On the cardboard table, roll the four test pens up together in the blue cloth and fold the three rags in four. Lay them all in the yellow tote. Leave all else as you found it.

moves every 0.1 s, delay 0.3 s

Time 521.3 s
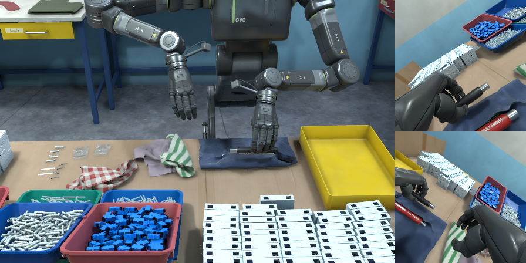C532 R491661538515599493511491401030t515524624i521569625m504569625r487570622l473572609e415600607 L540683523484594471506530595018t516471624i521438625m504438626r487441622l472441610e623656590

L498511524492500501500
L499516517495500500500
L499517509497500500500
L500516506t498487497
L500513503
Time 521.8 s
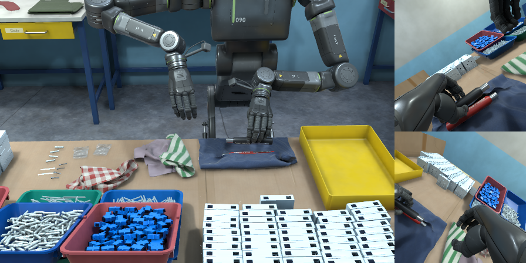C532 R491661538515599493511491401030t515524624i521569625m504569625r487570622l473572609e415600607 L539686538482587454506548587018t516471624i521438625m504438626r487441621l472441610e626662601

L501510501
L501508499
L501508499
hold
hold
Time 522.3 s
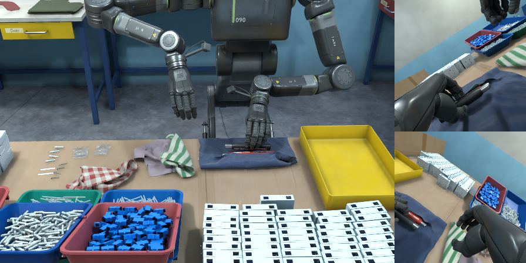C532 R491661538515599493511491401030t515524624i521569625m504569625r487570622l473572609e415600607 L539694540483586452507550587018t515471625i521439625m504439625r487440622l472441610e626664604

hold
hold
hold
L500500499
hold
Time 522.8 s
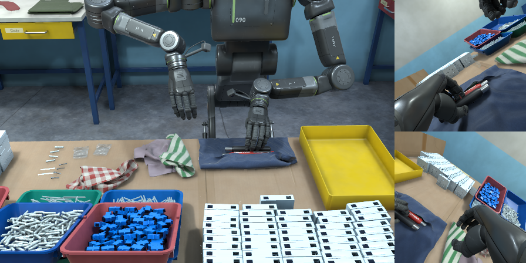C532 R491661538515599493511491401030t515524624i521569625m504569625r487570622l473572609e415600607 L539695539483586452507550587018t515472625i521439625m504439625r487440622l472441610e626664604

hold
hold
L501499499499500500500
L502499498
L502500497t499486496i500506498m500504498e502497496
L502500496500501500500
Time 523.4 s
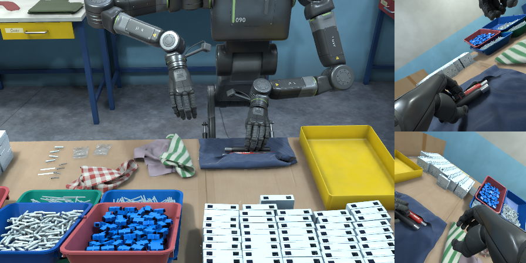C532 R491661538515599493511491401030t515524624i521569625m504569625r487570622l473572609e415600607 L538695539483586452507550586018t515472625i521439625m504439625r487440622l472441610e625664604

hold
hold
hold
Lt499488497m500503499
Lt500495499i500502500m500501500r500501500
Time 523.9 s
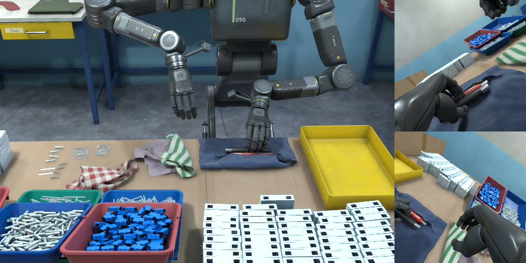C532 R491661538515599493511491401030t515524624i521569625m504569625r487570622l473572609e415600607 L539695538482586452507550586018t515472625i521439625m504439625r487441621l472441610e626663603

Lt500501500i500499500m500499500r500499500
Lt500501500i500499500l500499500
Lt500502500i500498500m500498500r500498500l500498500
Ll500498500
Lm500498500
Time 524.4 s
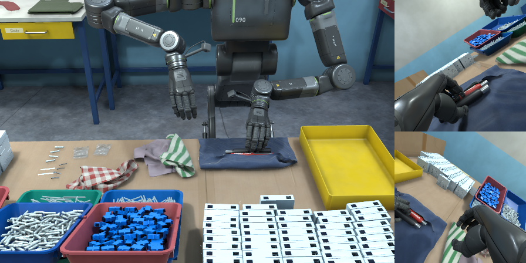C532 R491661538515599493511491401030t515524624i521569625m504569625r487570622l473572609e415600607 L539695538482586452507550586020t515473625i522438625m504438625r487440622l472441610e626663603

Lt500502500i500498500m500496500r500497500l500497500
L500499499m500496500r500498500
hold
Lm500498501
hold
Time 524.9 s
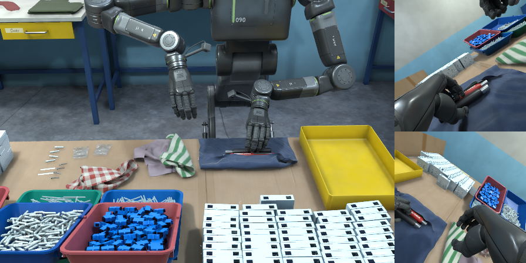C532 R491661538515599493511491401030t515524624i521569625m504569625r487570622l473572609e415600607 L539695538482586452507550586025t515475625i522435625m504435625r487437622l472437610e626663603

hold
hold
R502504505498500500500 L502493502t500502500i500498500m500498500r500498500l500499500
R503510510496500499500 L502486505500499501500
R503513512494500499500 L503482506t500501500i500498500r500495500l500496500
